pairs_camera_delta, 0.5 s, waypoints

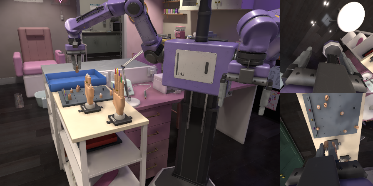R -347 -143 1127, -3 94 35, 88 -14 46, 16. L 288 36 585, -2 94 35, -86 -19 47, 94. Base. Camera 475, 2 -94 -35

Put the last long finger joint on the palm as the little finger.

R: position x=+82 y=-4 z=-110 rotation rx=-0.1 ry=+0.2 rz=-0.5 grip=-16 | L: position x=+0 y=+0 z=+0 rotation rx=+0.0 ry=+0.0 rz=+0.1 | base forward=+0 left=+0 turn_left=+0.0
